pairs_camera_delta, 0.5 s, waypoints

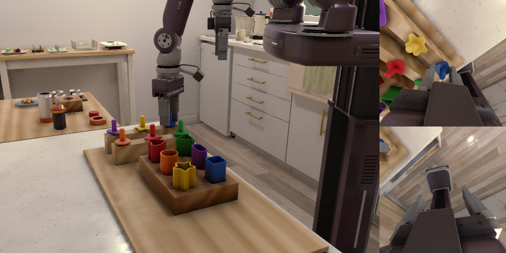R 102 -237 1179, -1 95 32, -2 -32 95, 94. L -59 -21 1033, 0 95 32, 46 -28 84, 36. Base. Camera 397, 1 -95 -32

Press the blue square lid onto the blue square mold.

R: position x=+0 y=+0 z=+0 rotation rx=+0.1 ry=+0.0 rz=-0.1 | L: position x=+0 y=-1 z=+0 grip=-36 | base forward=+0 left=+0 turn_left=+0.0
